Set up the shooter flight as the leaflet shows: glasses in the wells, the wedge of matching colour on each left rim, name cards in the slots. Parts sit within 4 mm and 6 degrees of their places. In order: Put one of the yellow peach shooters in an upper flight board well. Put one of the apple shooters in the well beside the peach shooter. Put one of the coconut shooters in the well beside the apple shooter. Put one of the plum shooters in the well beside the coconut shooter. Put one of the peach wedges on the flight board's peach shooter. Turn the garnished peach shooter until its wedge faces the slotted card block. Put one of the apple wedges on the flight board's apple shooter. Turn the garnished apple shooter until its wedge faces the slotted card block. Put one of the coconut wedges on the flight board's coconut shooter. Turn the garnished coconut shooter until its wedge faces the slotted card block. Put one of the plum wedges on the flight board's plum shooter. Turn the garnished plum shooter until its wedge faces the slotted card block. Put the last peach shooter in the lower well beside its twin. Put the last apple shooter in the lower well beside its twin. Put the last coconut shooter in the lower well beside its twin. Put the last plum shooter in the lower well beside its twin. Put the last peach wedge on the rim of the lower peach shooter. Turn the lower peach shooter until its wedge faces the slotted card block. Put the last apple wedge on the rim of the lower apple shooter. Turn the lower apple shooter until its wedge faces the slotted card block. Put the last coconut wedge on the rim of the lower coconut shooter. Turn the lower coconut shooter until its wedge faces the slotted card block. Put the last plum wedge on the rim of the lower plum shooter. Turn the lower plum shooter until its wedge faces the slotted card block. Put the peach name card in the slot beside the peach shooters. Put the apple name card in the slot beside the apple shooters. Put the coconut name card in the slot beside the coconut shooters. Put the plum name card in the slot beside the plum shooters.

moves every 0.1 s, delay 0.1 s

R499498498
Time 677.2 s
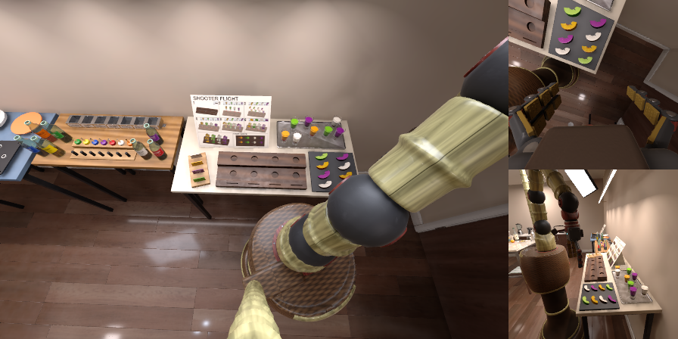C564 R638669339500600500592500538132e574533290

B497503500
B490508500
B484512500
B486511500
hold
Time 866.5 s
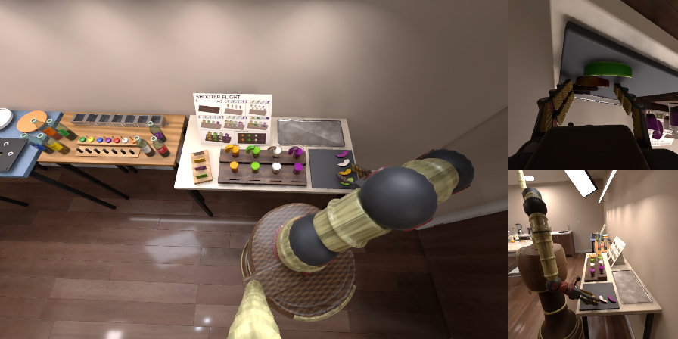C564 R627745364477561576409514461087e611604297

hold
hold
hold
R499498499
hold
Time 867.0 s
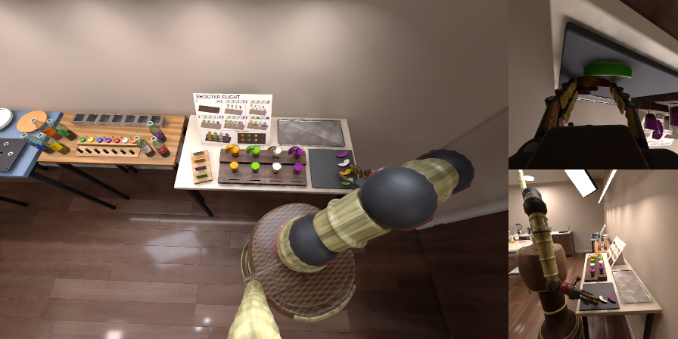C564 R627745364477561576409514461069e611604297

hold
hold
hold
hold
hold
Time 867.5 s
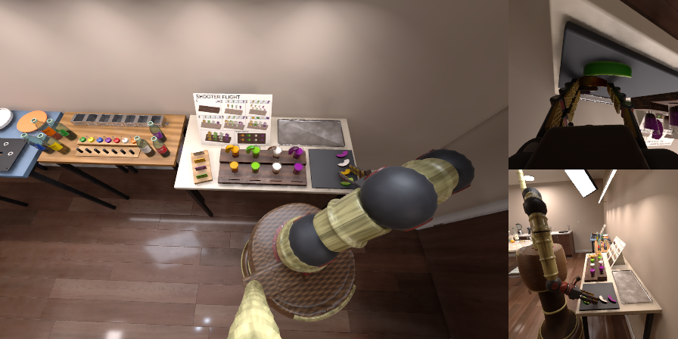C564 R627745364477561576409515461060e611604297

R498484499501499499500
R493470499502497497500
R478461498504493494500
R460460498507489491500
R449463498509487488500
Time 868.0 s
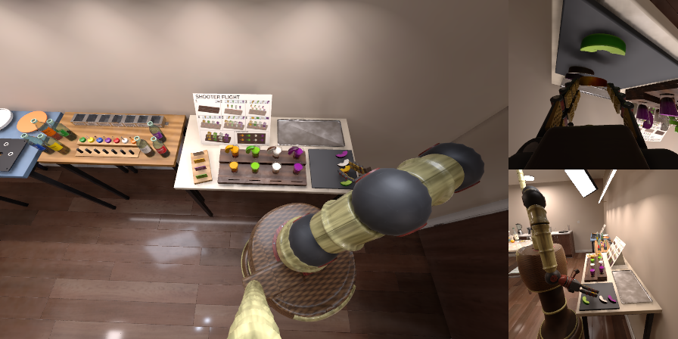C564 R618730364476559577415525454060e602591294

R443469498509485487500
R440474498510484486500e466484496
R440477498511483485500
R438480497512481484500
R438481497512480483500
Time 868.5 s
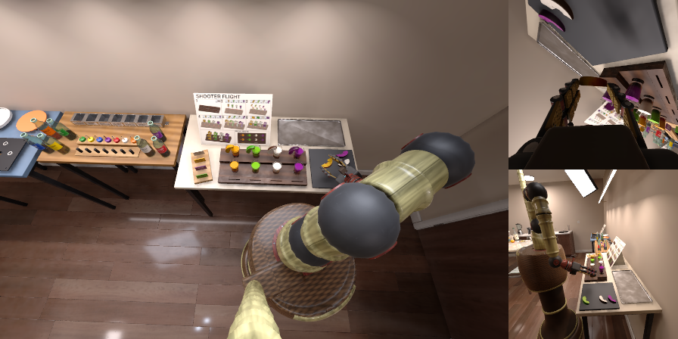C564 R587716363469553579443556440060e584580292

R437483497513480483500
R436485498513480483500
R436487497513480483500
R436488497513480482500
R436489496513480482500
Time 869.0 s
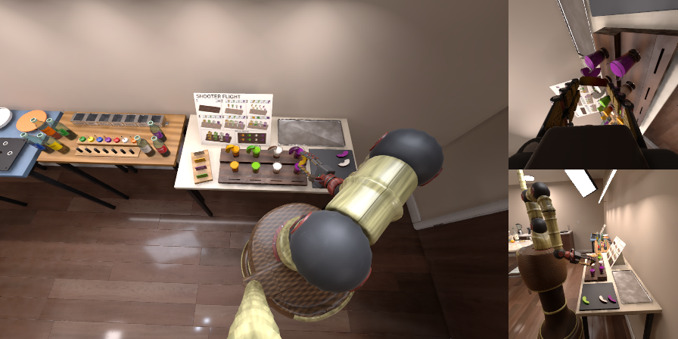C564 R553709363458548577489582444060e565576290

R435490496513480483500
R435493497512480483500
R436495497512480483500
R438496496512481484500
R439498496511483485500
